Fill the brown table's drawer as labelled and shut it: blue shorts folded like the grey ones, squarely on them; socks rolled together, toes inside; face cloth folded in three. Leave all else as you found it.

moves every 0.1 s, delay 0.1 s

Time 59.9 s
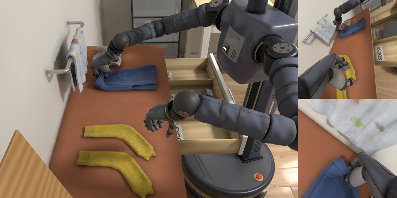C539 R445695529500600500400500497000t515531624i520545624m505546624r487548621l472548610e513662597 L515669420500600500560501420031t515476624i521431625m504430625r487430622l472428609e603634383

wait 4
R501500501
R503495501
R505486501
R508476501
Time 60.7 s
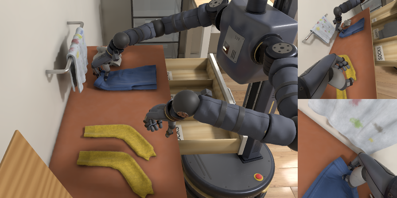C539 R446693529500600500400500498000t515531624i520546624m505546624r487548621l472548610e512661598 L515670420500600500560500420031t515476624i521431625m504430625r487430622l472428609e603634383

R511471500
R513470499500501501500i497479488
R513471499500501502500
R514472499500500502500
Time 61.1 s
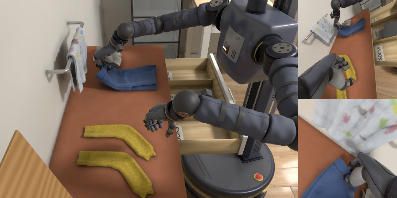C539 R451682529498600500400498498000t515531624i521546624m505546624r487548621l472548610e512658598 L515669420500600500560500420031t515476624i521431625m504430625r487430622l472428609e603634383

R515471498500500503500
R516472497500500503500e497489503
R516474497500500503500
R515476497500500502500
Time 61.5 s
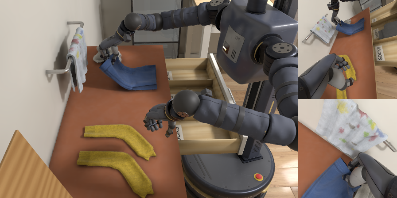C539 R457669528493600500400493498000t515531624i521546624m505546625r487547621l472548610e510654599 L515669420500600500560500420031t515476624i521431625m504430625r487430622l472428609e603634383

R512482497500500501500t505540480
R508489498500500501500
R504495499
hold
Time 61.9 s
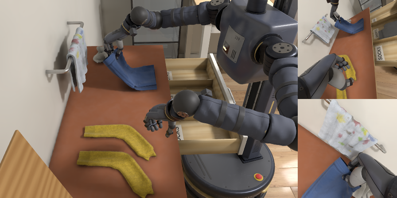C539 R462663527491600500400491499000t515531624i521546624m505546625r487547621l472548610e509652599 L515669420500600500560500420031t515476624i521431625m504430625r487430622l472428609e603634383

hold
hold
R502496500
R506492499
R511486499500499501500
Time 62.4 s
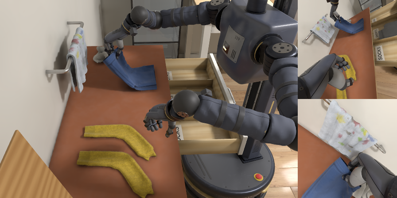C539 R462662527491600500400491498000t515531624i521546624m505546625r487547621l472548610e509651598 L515669420500600500560500420031t515476624i521431625m504430625r487430622l472428609e603634383

R515482499
R517479499500500501500e496485501
R517477498500500501500e495477502
R516477499500500501500e496475504
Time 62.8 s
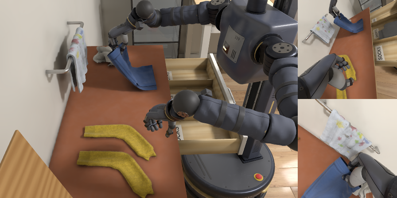C539 R469654527489599500401489498000t515531624i521546624m505546625r487547621l472548610e507645598 L515670420500600500560500420031t515476624i521431625m504430625r487430622l472428609e603634383

R515478499500500501500e497475504
R514477499500500501500e497475501
R514477499500500501500e498474502
R513477499500500501500e499473502
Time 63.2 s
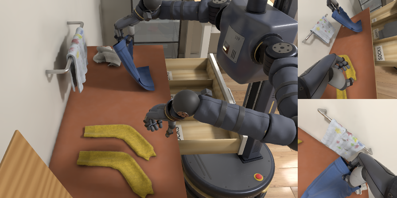C539 R475644526487599500401487498000t515531624i521546624m505546625r487547621l472548610e506634599 L515670420500600500560500420031t515476624i521431625m504430625r487430622l472428609e603634383

R512476497e499473500 Le500499500
R512474493e499468496
R511473489e500464494
R509474486e500466489
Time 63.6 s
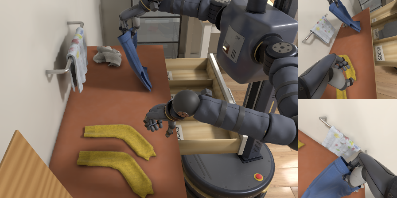C539 R480635525486599499401486498000t515531624i521546624m505546625r487547621l472548610e506624599 L515670420500600500560500420031t515476624i521431625m504430625r487430622l472428609e603634383

R508478483e500470486
R504486482e500476486
R500494481e501480488
R498498478e500484486
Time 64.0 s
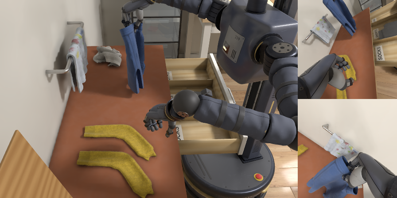C539 R483626518487599500401487498000t515531624i521546624m505546625r487547621l472548610e506611593 L515669420500600500560500420031t515476624i521431625m504430625r487430622l472428609e603634383

R497499476e500484482
R495499474e501482481
R493499474e502483481
R494500480e502487485
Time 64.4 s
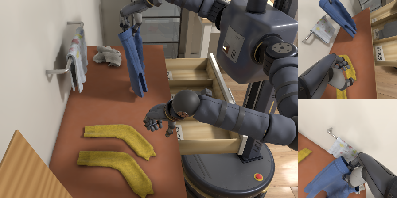C539 R482625507487599500401487498000t515531624i521546624m505546625r487547621l472548610e506603586 L515669420500600500560500420031t515476624i521431625m504430625r487430622l472428609e603634383

R496500487e502491491
R498499494
hold
hold
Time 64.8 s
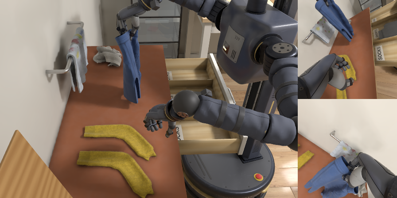C539 R480625501487599500401487498000t515531624i521546624m505546625r487547621l472548610e507599581 L515670420500600500560500420031t515476624i521431625m504430625r487430622l472428609e603634383

hold
B499500500
B493500500
B482500499
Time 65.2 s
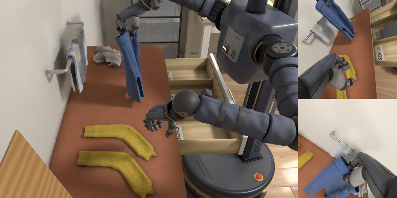C539 R480625501487599500401487498000t515531624i521546624m505546625r487547621l472548610e508599581 L515670420500600500560500420031t515476624i521431625m504430625r487430622l472428609e604634383

B470500499
B458500498
R503497501500500501500 B448500498
R502498501 B442500498
